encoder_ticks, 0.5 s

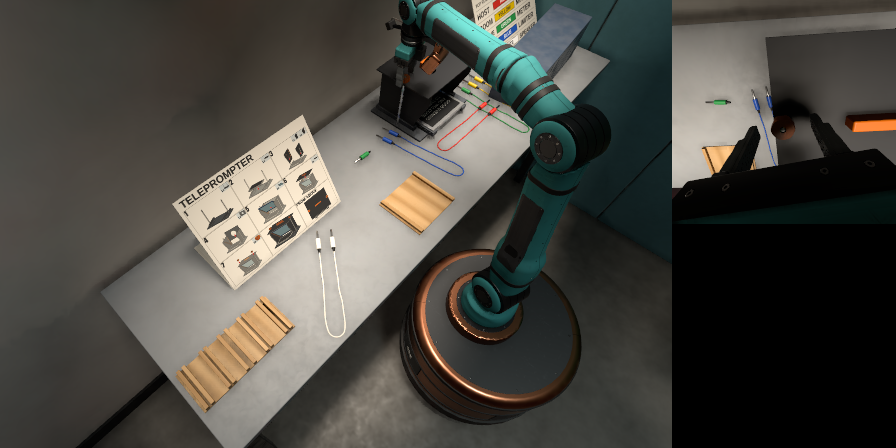R joints 29 3 91 0 86 153, 616 -303 214, 0 0 -100, -2 -100 0, 70. Base. Camera 216 742 1058, 29 -46 -84, -85 -53 0
2375,2084,3079,2049,3024,3783,70,0,0,2048

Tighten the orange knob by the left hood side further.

2375,2091,2978,2049,3117,3783,70,0,0,2048
